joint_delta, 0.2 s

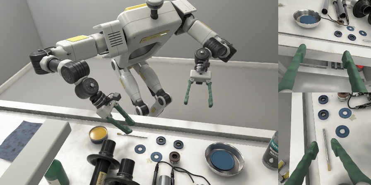R joints -29 97 78 105 -60 18 -104, 619 -467 901, 46 45 -77, 70 -71 0, 34. L joints 107 9 -57 98 -57 -44 -85, 705 -137 929, 59 -63 -50, -72 -69 1, 96. Torso joints 239. Camera 1191 -752 1572, -68 41 -61, 55 83 -5

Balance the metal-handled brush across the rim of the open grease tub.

R488501488501522491500490 L500500500500500500500500
